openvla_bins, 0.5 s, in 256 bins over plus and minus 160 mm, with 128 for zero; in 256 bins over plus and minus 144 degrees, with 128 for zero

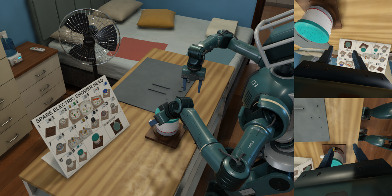R 226 -45 1363, 1 79 61, 97 15 -21, 60. L 45 94 1181, -43 32 84, -74 42 -54, 60. Base. Camera 1802, 0 -79 -61

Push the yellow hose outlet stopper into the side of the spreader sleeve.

done
